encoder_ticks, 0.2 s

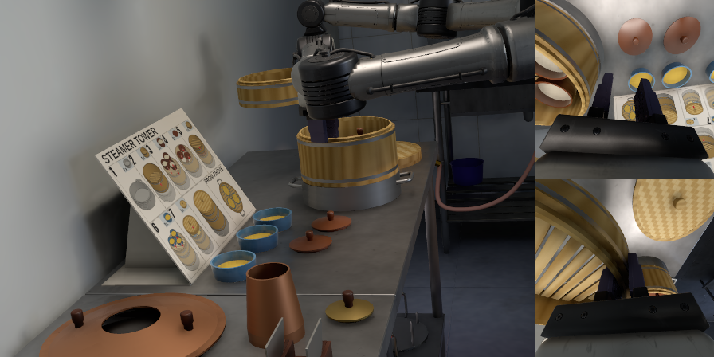R joints 86 38 -72 50 77 -100 -101, 675 -417 253, 0 0 -100, -93 -36 0, 13. L joints 84 18 -85 91 84 -94 57, 530 18 200, 0 0 -100, 28 96 0, 33. Torso joints 292. Base. Camera 26 1503 557, 39 -88 -27, -92 -36 -13
3026,2484,1229,2614,2929,913,897,13,3007,2251,1082,3086,3008,984,2693,33,292,0,0,2048

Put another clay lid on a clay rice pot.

3028,2486,1231,2616,2930,916,897,0,2972,2318,1071,3118,2977,1011,2681,33,292,0,0,2048
